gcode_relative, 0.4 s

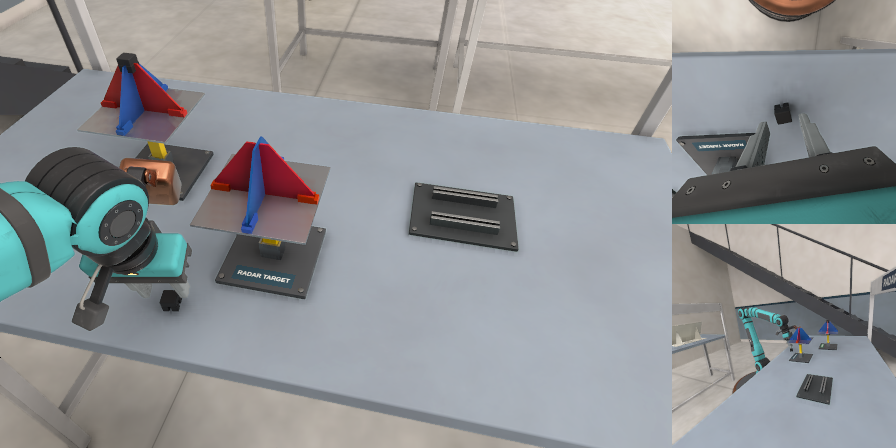R 372 -243 47, 24 -5 -97, 21 98 0, 42. Base. Camera -31 -393 557, 67 -16 -72, -22 -98 1

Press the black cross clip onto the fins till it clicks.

G91 G1 X1.0 Y-0.1 Z-6.2 A0.0 B0.1 C-0.5 S42.2
